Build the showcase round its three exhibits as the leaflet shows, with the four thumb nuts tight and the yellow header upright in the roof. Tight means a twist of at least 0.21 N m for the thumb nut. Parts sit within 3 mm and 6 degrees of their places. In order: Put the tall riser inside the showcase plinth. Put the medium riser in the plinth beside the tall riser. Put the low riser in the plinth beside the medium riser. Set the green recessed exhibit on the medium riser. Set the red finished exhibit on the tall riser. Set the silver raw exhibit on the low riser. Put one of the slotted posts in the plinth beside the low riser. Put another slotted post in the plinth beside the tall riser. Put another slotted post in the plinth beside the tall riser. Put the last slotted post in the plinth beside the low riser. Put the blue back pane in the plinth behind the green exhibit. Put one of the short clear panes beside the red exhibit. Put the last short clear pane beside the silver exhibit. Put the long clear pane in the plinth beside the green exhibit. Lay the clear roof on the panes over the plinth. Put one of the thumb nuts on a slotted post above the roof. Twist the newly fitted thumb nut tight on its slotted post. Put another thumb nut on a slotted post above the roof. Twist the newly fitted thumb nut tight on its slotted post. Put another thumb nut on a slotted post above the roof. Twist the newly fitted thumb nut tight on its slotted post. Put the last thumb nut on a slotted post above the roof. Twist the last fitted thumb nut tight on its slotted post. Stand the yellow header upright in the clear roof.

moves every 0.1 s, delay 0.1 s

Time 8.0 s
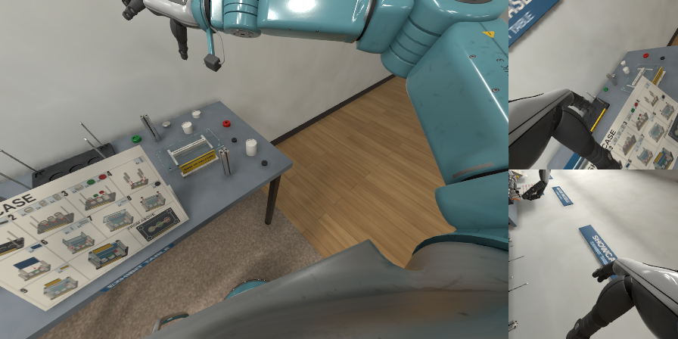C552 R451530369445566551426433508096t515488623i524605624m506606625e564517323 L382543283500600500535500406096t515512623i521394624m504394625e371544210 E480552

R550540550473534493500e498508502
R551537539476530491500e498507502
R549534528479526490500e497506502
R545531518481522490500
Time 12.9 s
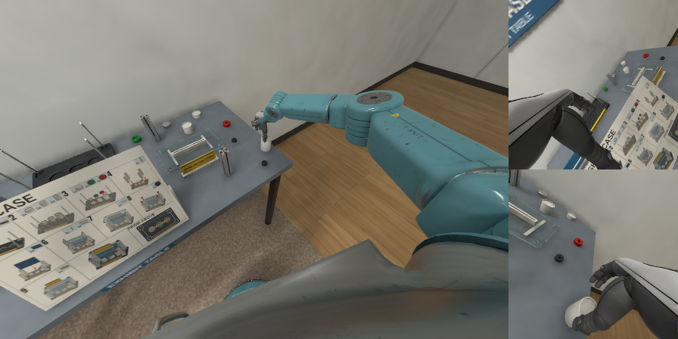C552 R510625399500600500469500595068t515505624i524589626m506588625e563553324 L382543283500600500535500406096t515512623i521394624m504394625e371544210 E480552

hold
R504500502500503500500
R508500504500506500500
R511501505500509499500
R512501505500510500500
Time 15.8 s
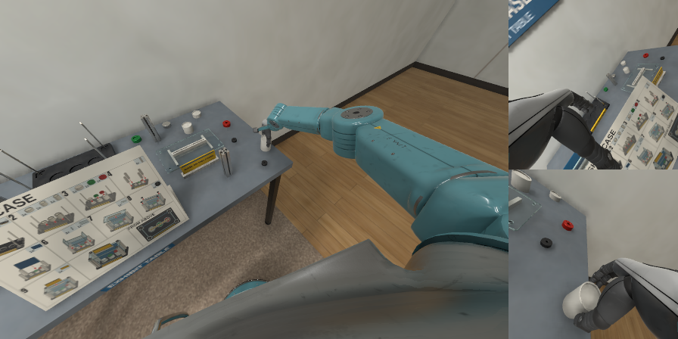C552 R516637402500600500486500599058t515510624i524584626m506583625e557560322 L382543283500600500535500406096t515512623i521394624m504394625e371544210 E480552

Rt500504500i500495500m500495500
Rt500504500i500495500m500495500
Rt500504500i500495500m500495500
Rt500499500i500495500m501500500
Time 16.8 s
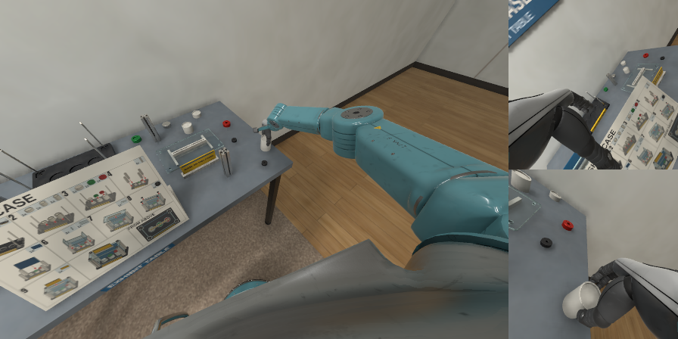C552 R516637402500600500486500599043t515517624i524576625m506575625e557560322 L382543283500600500535500406096t515512623i521394624m504394625e371544210 E480552

hold
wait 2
R500489500
R500478500e512483505
R503466500e518475506
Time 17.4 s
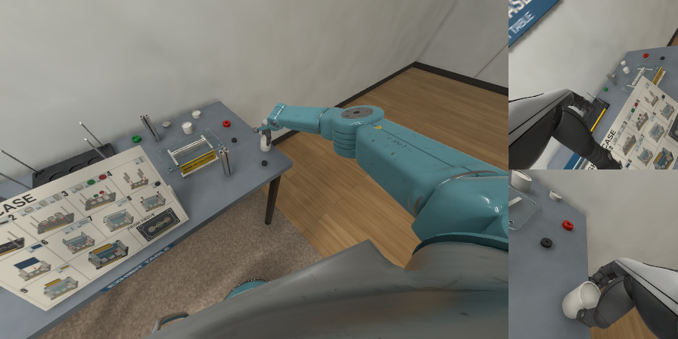C552 R516636402500600500486500599043t515517624i524576625m506574625e558559322 L382543283500600500535500406096t515512623i521394624m504394625e371544210 E480552

R506461498
R511455497500501500500
R515454496
R520454495500503500500
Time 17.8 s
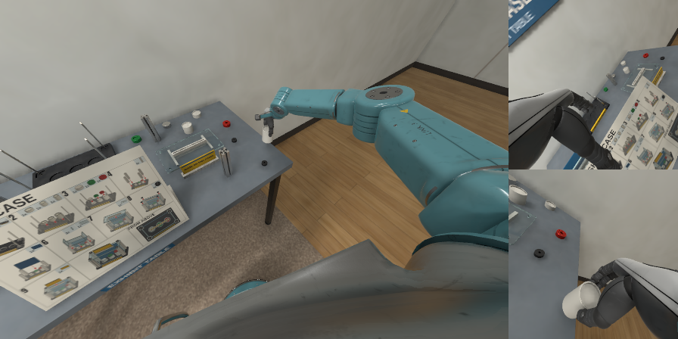C552 R520617401500600500487500599043t515517624i524576625m506574625e571546324 L382543283500600500534500406096t515512623i521394624m504394625e371544210 E480552

R524457494499505500500
R525462493499505500500e527477494
R524468493499504500500
R520475495
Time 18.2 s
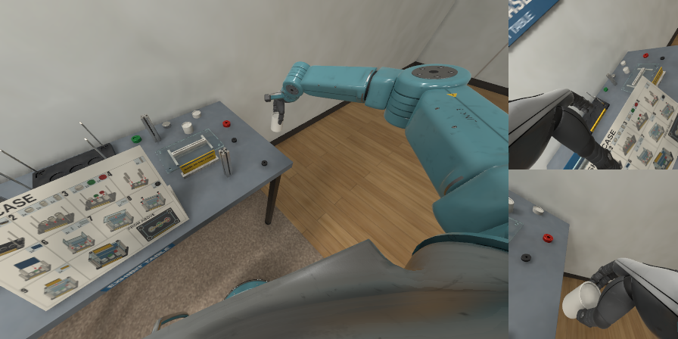C552 R529601399500600500493500600043t515517624i524576625m506574625e583537322 L382543283500600500534500406096t515512623i521394624m504394625e371544210 E480552

R514482496500502500500
R507490498
Rt503527494
R500499500
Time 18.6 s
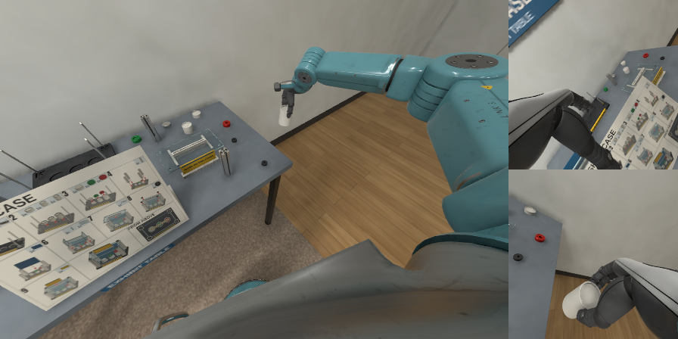C552 R534594397500600501495500600043t515517624i524576625m506574625e586535321 L382543283500600500535500406096t515512623i521394624m504394625e371544210 E480552

hold
hold
B501501503
B506504510
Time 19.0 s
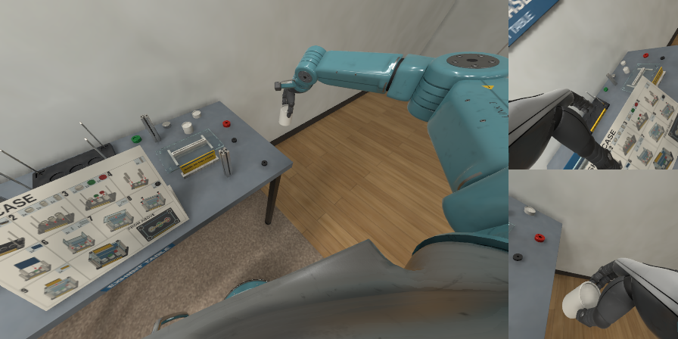C552 R534594397500600500495500600043t516517624i524575625m506574625e586535320 L382543283500600500535500406096t515512623i521394624m504394625e371544210 E480552

B512509521
B518515532
B523520543
B528524552
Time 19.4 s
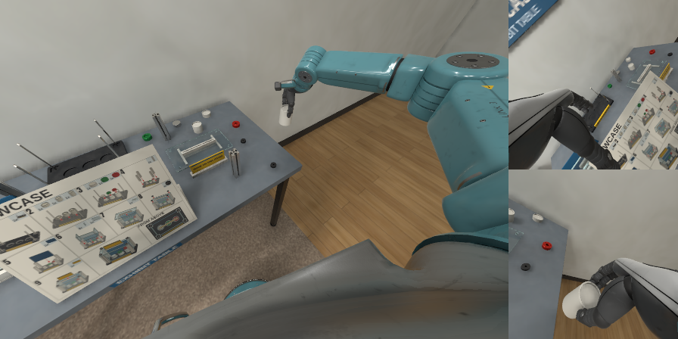C552 R534594397500600500495500600043t516517624i524575625m506574625e586535320 L382543283500600500535500406096t515512623i521394624m504394625e370544210 E480552

B532528560
B536531566
B538533572
B539535576
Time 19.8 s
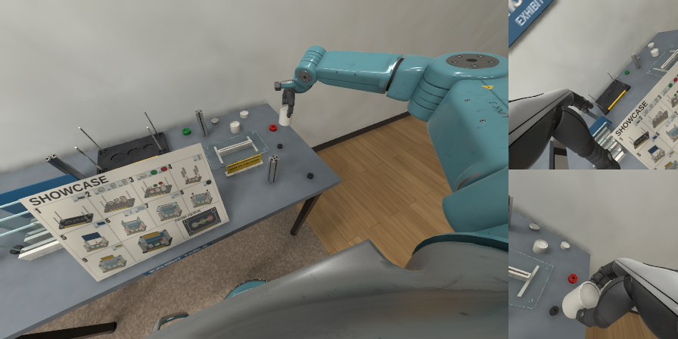C552 R534594397500600500495500600043t516517624i524575625m506574625e581535324 L382543283500600500535500406096t515512623i521394624m504394625e368544207 E480552

B540536578
B541536577
B540536576
B539535573
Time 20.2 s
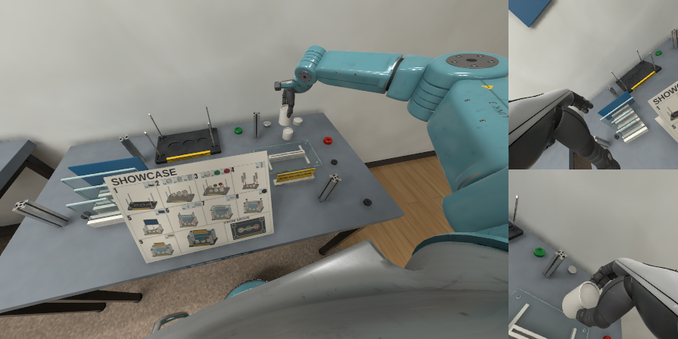C552 R534594397500600500495500600043t516517624i524575625m506574625e581535324 L382543283500600500535500406096t515512623i521394624m504394625e368544207 E480552

B536532569
B533529563
B529525555
B525521546
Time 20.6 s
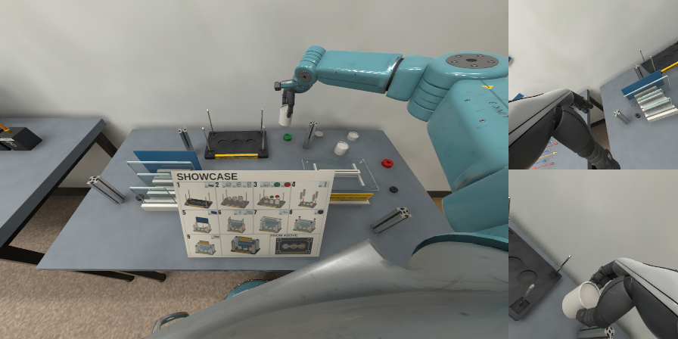C552 R534594397500600500495500600043t516517624i524575625m506574625e587535320 L382544283500600500534500406096t515512623i521394624m504394625e371544210 E480552

B519516536
B514511526
B508506515
hold
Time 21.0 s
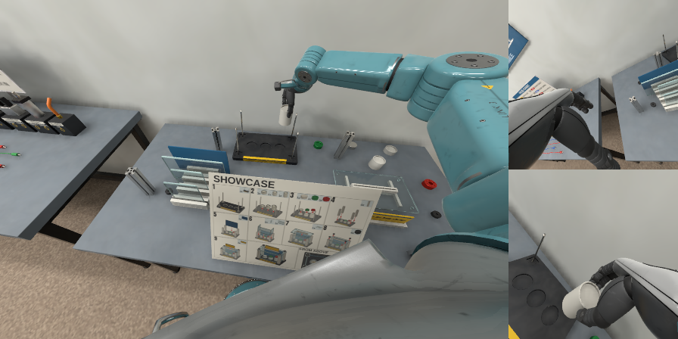C552 R535594397501600500495500600043t516517624i524575625m506574625e587535320 L382544283501600500534500406096t515512623i521394624m504394625e371544210 E480552

hold
hold
hold
hold
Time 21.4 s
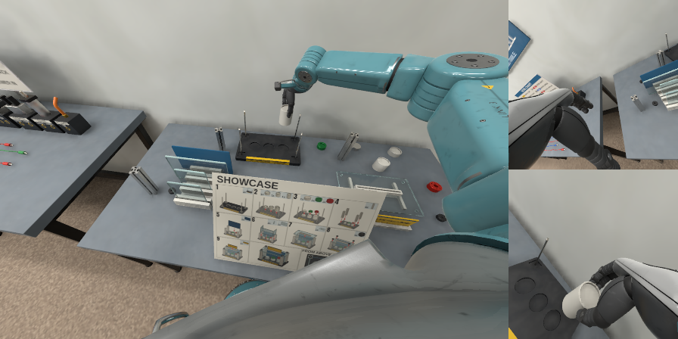C552 R534594397500600500495500600043t516517624i524575625m506574625e586535321 L382543283500600500535500406096t515512623i521394624m504394625e370544210 E480552

R503509499500501500500
R506519498
R507529498500501500500
R505536498500501500500
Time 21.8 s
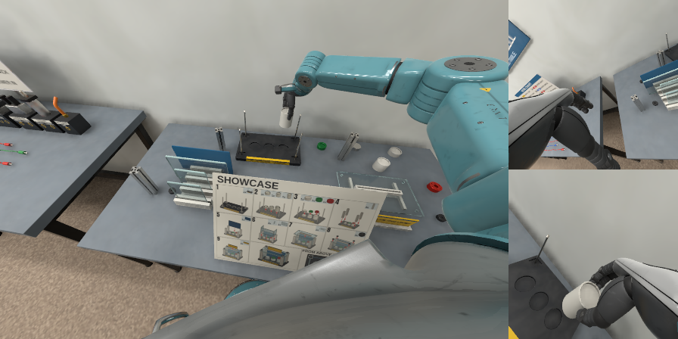C552 R535598397500600500496500600043t516517624i524575625m506574625e587537320 L382543283500600500534500406096t515512623i521394624m504394625e371544210 E480552

R504542499
R502545499
R501542499e491517502
R500537500e489515502
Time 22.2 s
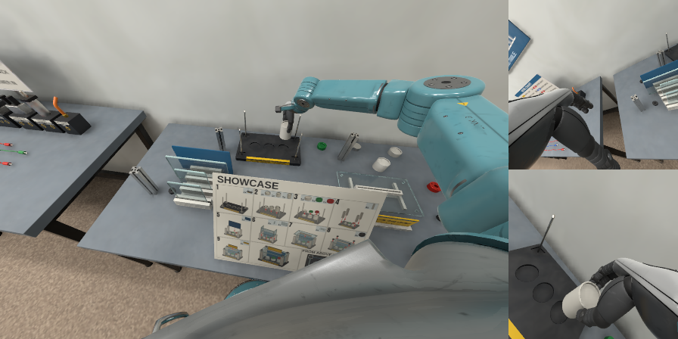C552 R537615396500600500497500600043t516517624i524575625m506574625e586545320 L382543283500600500535500406096t515512623i521394624m504394625e371544210 E480552

R500529500e491513501
R500521500
R500511500
hold
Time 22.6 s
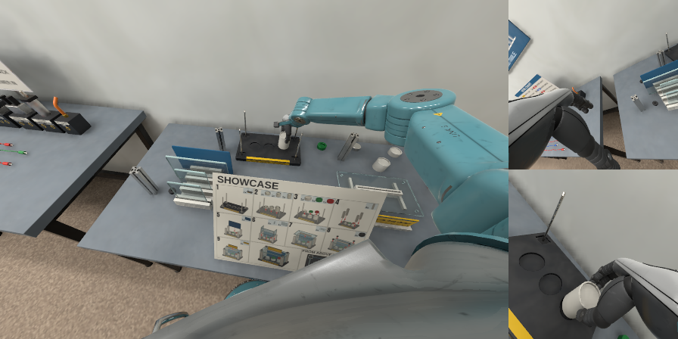C552 R537628396500600500497500600043t516517624i524575625m506574625e582551321 L382543283500600500535500406096t515512623i521394624m504394625e371544210 E480552

Rt501527493
hold
hold
hold
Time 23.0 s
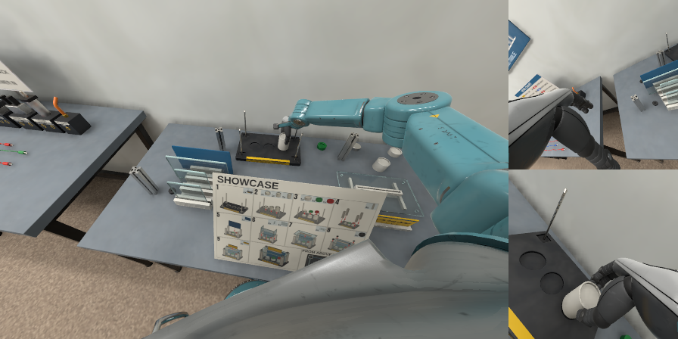C552 R537629396500600500497500600043t515517624i524575625m506574625e581551321 L382543283500600500535500406096t515512623i521394624m504394625e371544210 E480552

hold
R501499500
hold
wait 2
R501504500
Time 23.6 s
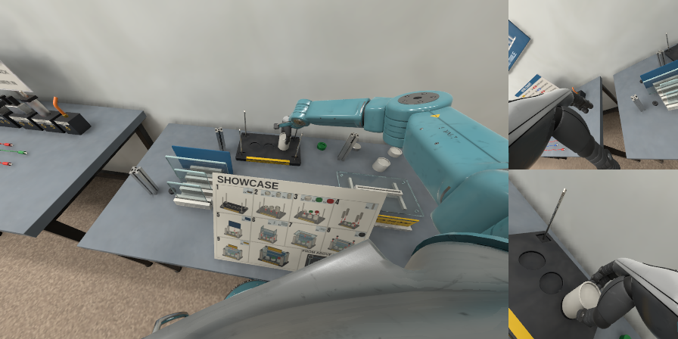C552 R537629396500600500497500600043t515517624i524575625m506574625e582551321 L382543283500600500535500406096t515512623i521394624m504394625e371544210 E480552

R502507501
R502507501
R501505501
R500506500
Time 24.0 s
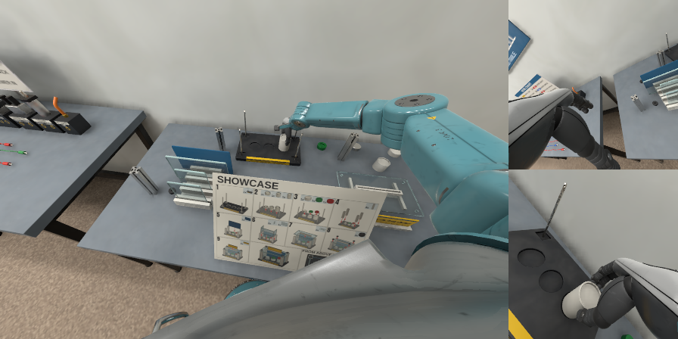C552 R538631397500600500497500600043t515517624i524575625m506574625e581552321 L382543283500600500535500406096t515512623i521394624m504394625e371544210 E480552

R500506500
R500505499
hold
R500500499
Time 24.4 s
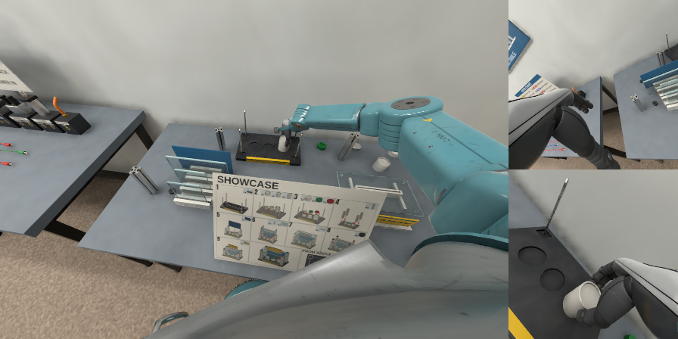C552 R538633397500600500497500600043t515517624i524576625m506574625e580554321 L382543283500600500535500406096t515512623i521394624m504394625e371544210 E480552

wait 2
Rt501514498i499492499m500493499
Rt499500500i500499500m500499500
Rt500499500i500501500m500501500
Rt500499500i500502500m500501500
R500501500t500499500i500502500m500502500
Rt500498500i500502500m500502500
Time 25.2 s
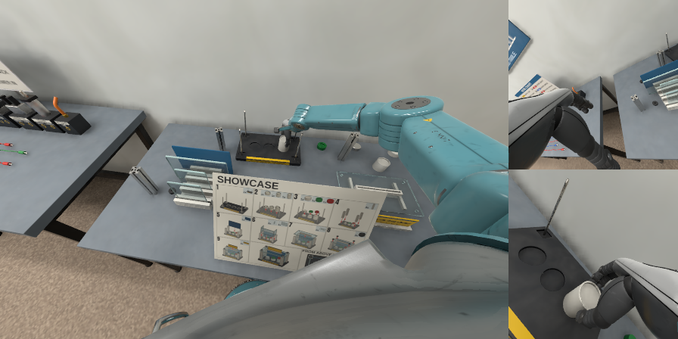C552 R538633397500600500497500600047t515515624i524578626m506576626e580554321 L382543283500600500535500406096t515512623i521394624m504394625e371544210 E480552

Rt500493500i499508500m500509500
Rt500490500i500511500m500512500
Ri500508500
hold
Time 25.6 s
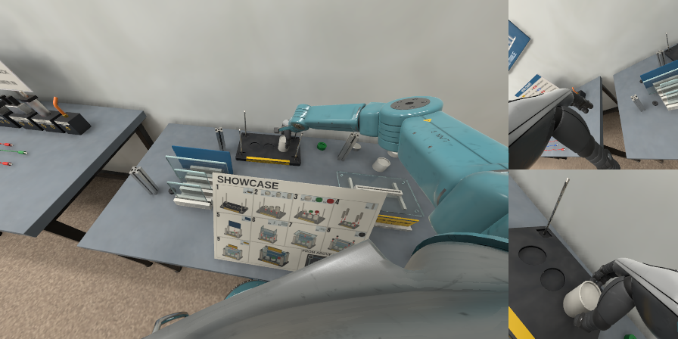C552 R538634397500600500497500600064t515507624i524587626m506586626e580554321 L382543283500600500535500406096t515512623i521394624m504394625e371544210 E480552

hold
hold
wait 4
R500493500
R500482500
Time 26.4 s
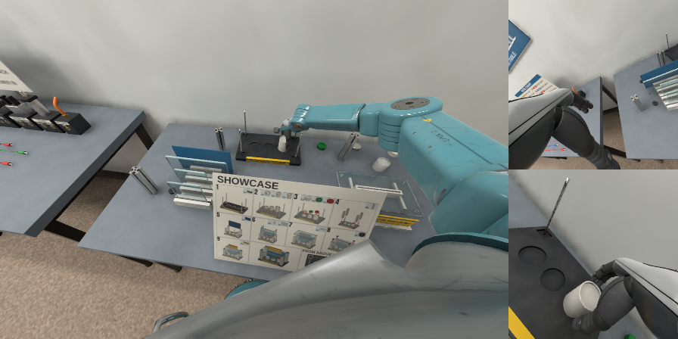C552 R538633397500600500497500600069t515505624i524589626m506589626e580554321 L382543283500600500535500406096t515512623i521394624m504394625e371544210 E480552

R501468500
R501457500
R505450499e516473498
R513448496e522472494
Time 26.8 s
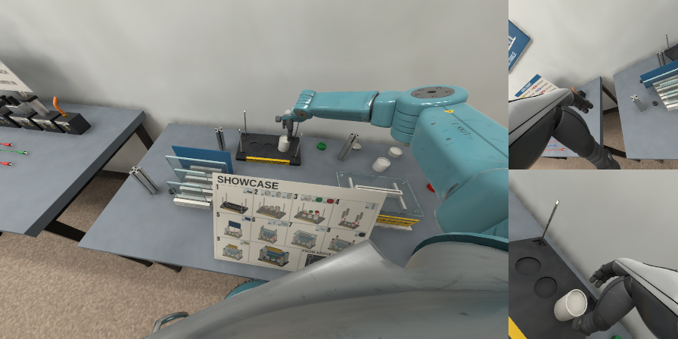C552 R538619397500600501497499600069t515504624i524589626m506589626e584548320 L382543283500600500534500406096t515512623i521394624m504394625e371544210 E480552

R525455493499501500500e528477489
R535466491499503500500e531484485
R537479491499508500500
R531490492500514500500
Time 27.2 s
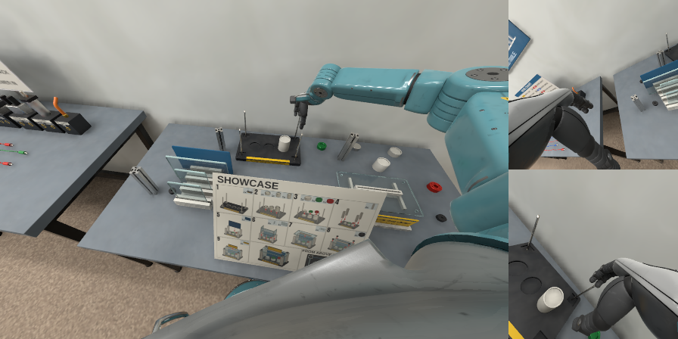C552 R550602394500600500500500600069t515504624i524589626m506589626e595539316 L382544283500600500534500406096t515512623i521394624m504394625e371544210 E480552

R529498493500518500500
R534501492500519500500
R543503489499519500500
R550504487499519500500
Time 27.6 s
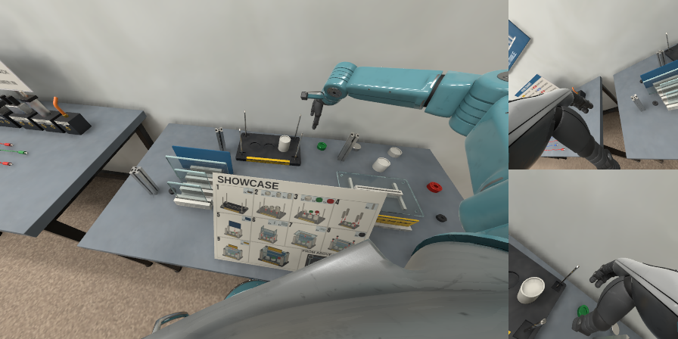C552 R564601390500600500525500597069t515504624i524589626m506589626e603538312 L382544283500600500535500406096t515512623i521394624m504394625e371544210 E480552

R554505486500519500500
R555505486500518499500
R555505486500518499500
R555504486500518500500
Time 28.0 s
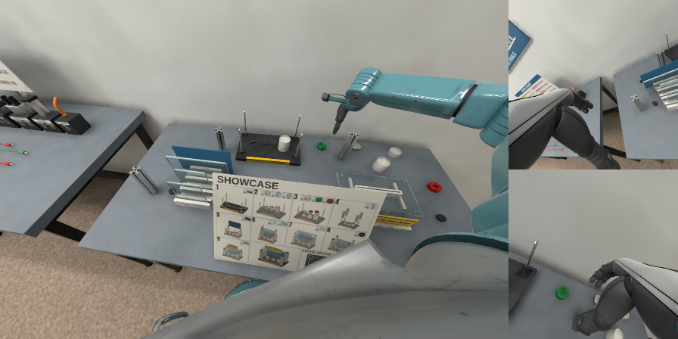C552 R586603385500600500550500587069t515504624i524589626m506589626e612539304 L382544283500600500534500406096t515512623i521394624m504394625e371544210 E480552

R555504486500518500500
R555505486499518500500
R554505486500519500500
R552504486500519499500
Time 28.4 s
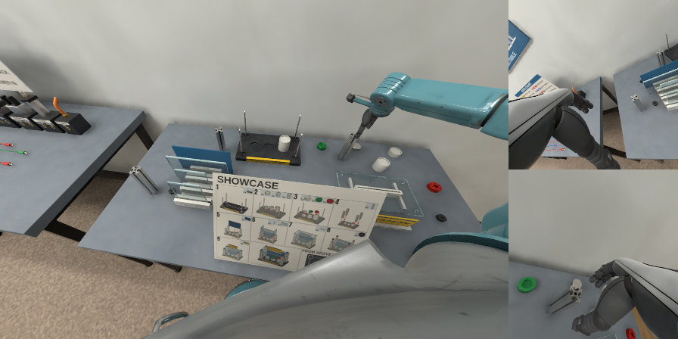C552 R612605378499600500574500568069t515504624i524589626m506589626e620540294 L382544283500600500534500406096t515512623i521394624m504394625e371544210 E480552

R544504488500518499500
R532503492500519500500
R524505494500518500500e497499506
R524507494500515499500e497498506
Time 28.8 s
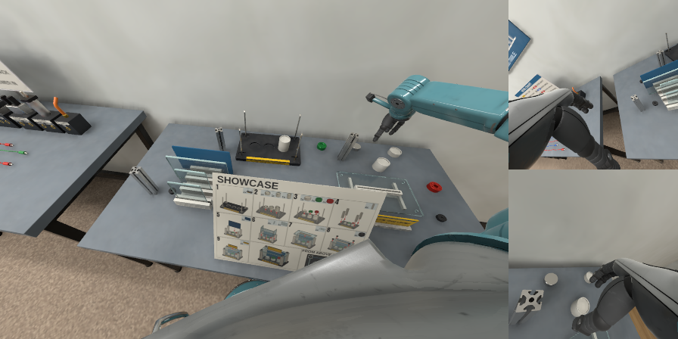C552 R627607374500600500589500546069t515504624i524589626m506589626e621540293 L382544283500600500535500406096t515512623i521394624m504394625e371544210 E480552

R529514493500510499500
R535526491500505500500
R533537491
R524543494
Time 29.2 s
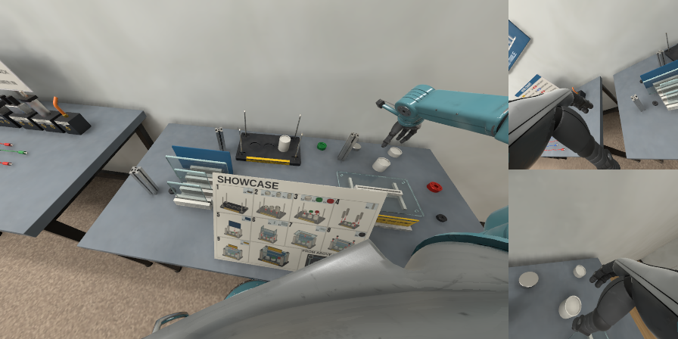C552 R639614371500600500593500537069t515504624i524589626m506589626e621540293 L382543283500600500534500406096t515512623i521394624m504394625e371544210 E480552

R513540497
R505533499
R501522499
hold
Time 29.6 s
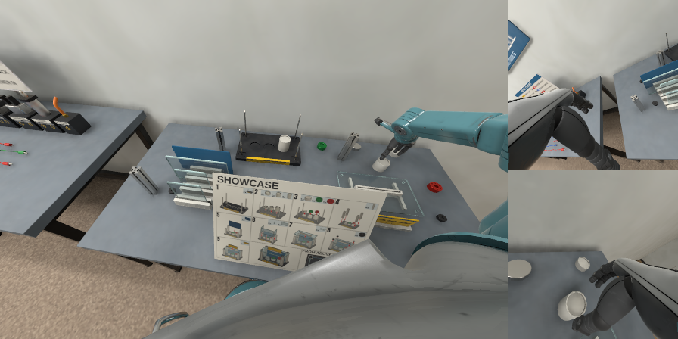C552 R644630370500600500593500537069t515504624i524589626m506589626e618545296 L382543283500600500535500406096t515512623i521394624m504394625e371544210 E480552

R500502500
hold
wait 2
R500507501
R501514501
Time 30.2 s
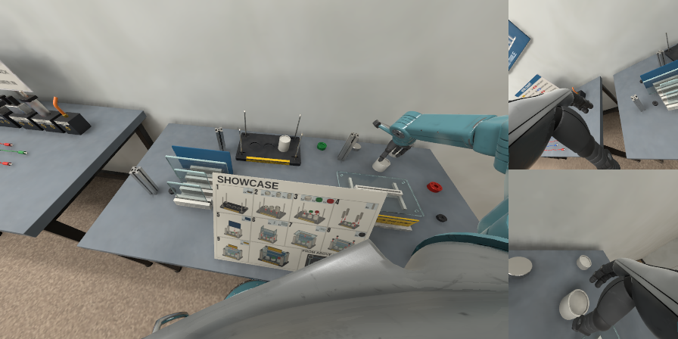C552 R644631370500600500593500537069t515504624i524589626m506589626e617546297 L382543283500600500535500406096t515512623i521394624m504394625e371544210 E480552

R501519501
R501520500
R500518500
R500513500
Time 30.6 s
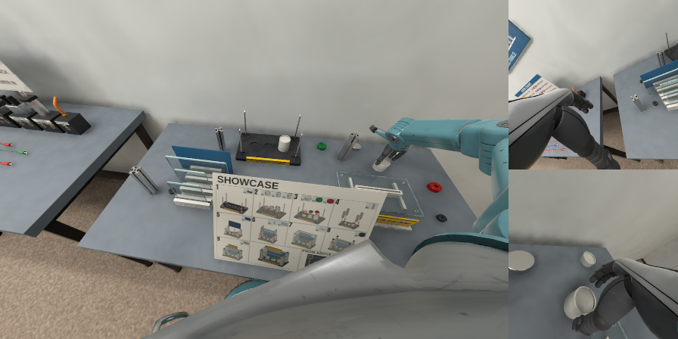C552 R644639370500600500593500537069t515504624i524589626m506589626e613551301 L382543283500600500535500406096t515512623i521394624m504394625e371544210 E480552

R500507500
hold
hold
hold
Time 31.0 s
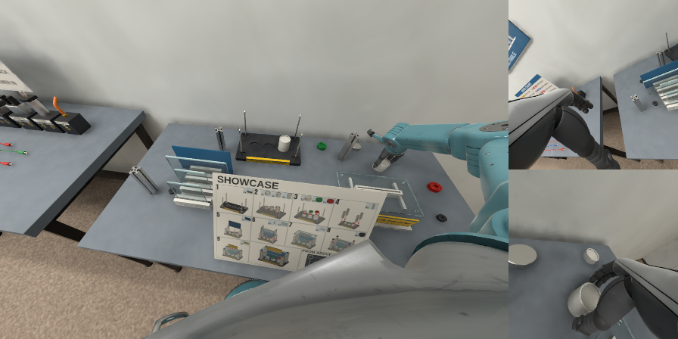C552 R644642370500600500593500537069t515504624i524589626m506589626e613552301 L382543283500600500535500406096t515512623i521394624m504394625e371544210 E480552

hold
Rt500506500i500496500m500495500
hold
Ri500496500m500495500
Rt500505500i500496500m500495500
Rt500504500i500495500m500495500
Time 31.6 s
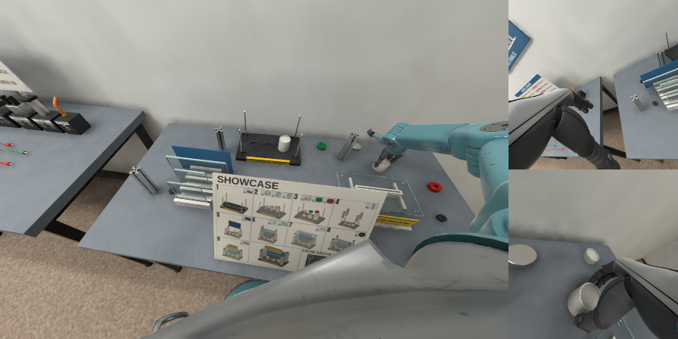C552 R644642370500600500593500537059t515510624i524584626m506584626e613552301 L382543283500600500535500406096t515512623i521394624m504394625e371544210 E480552

Rt500504500i500495500m500495500
Rt500504500i500495500m500495500
Rt500504500i500495500m500494500
Rt500504500i500495500m500494500
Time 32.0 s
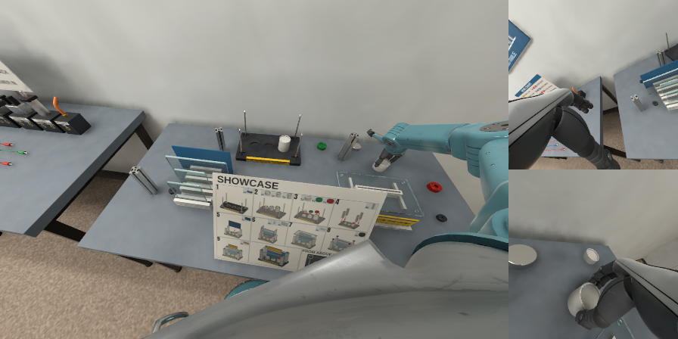C552 R644642370500600500593500537048t515515624i524578626m506578626e613552301 L382543283500600500535500406096t515512623i521394624m504394625e371544210 E480552

Rt500499500i500494500m500499500
Rt500509499i499496499m500496498
Rt501520496i499493498m500492497
Rt502529493i498489497m500488496
Rt502527494
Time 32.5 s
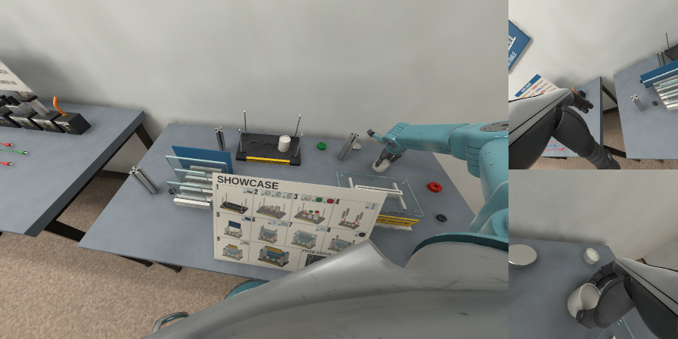C552 R644642370500600500593500537044t515516624i524576625m506575625e613552301 L382543283500600500535500406096t515512623i521394624m504394625e371544210 E480552

Rt502527494i499486498m500486497
Rm500486496
hold
hold
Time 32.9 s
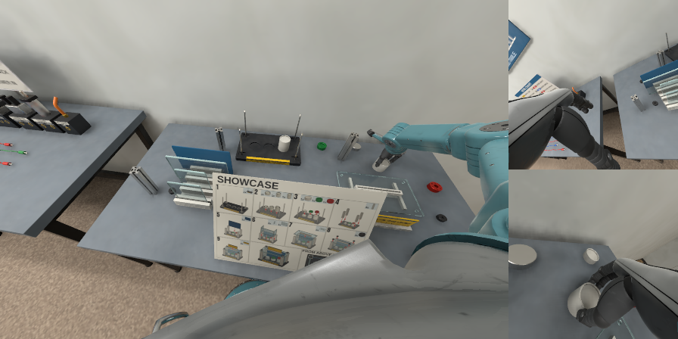C552 R644642370500600500593500537043t515517624i525575625m507575625e613552301 L382543283500600500535500406096t515512623i521394624m504394625e371544210 E480552

R500487500
R500474500
R500460500
R500452500
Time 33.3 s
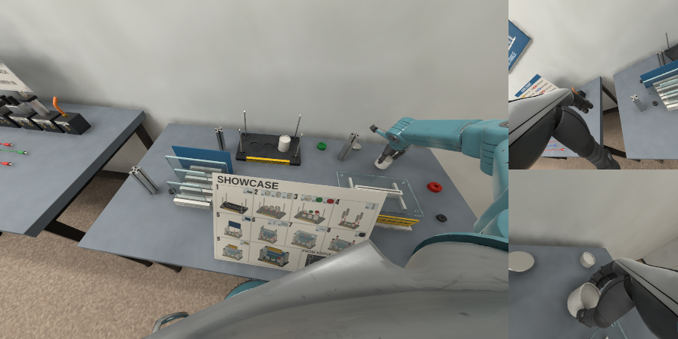C552 R644635370500600500593500537043t515517624i525575625m507574625e615549299 L382543283500600500535500406096t515512623i521394624m504394625e371544210 E480552

R500446500
R498445500
R491446502
R482449505
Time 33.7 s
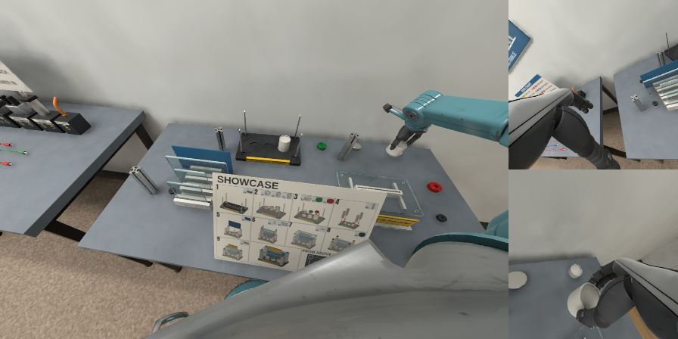C552 R643612371500600500593500537043t515517624i525575625m507574625e622541292 L382543283500600500535500406096t515512623i521394624m504394625e371544210 E480552

R470460507499498500500
R461472509499495500500e497493506
R458485510500489500500e497494505
R458494511500484500500
